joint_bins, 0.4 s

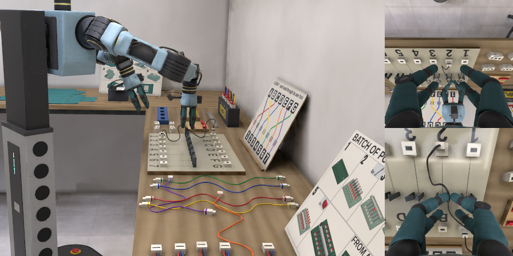R joints 53 55 -70 99 70 -83 -12, 459 -262 80, -2 2 -100, 60 80 0, 0, tips 19 -7 130, 19 10 130, -19 20 131, -19 -20 131. L joints 68 -3 -93 109 45 -88 -18, 304 -159 161, 32 -26 -91, 63 78 0, 39, tips 18 28 131, 19 -27 131, -19 -28 131, -19 28 131. Torso joints 760. Base. Camera -784 -1591 509, 67 70 -24, 73 -69 3

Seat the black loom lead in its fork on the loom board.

124 137 128 138 124 132 134 0 128 128 128 128 128 128 128 128 128 128 128 128 128 128 128 128 128 128 128 90 128 128 128 128 128 128 128 128 128 128 128 128 128 128 128 128
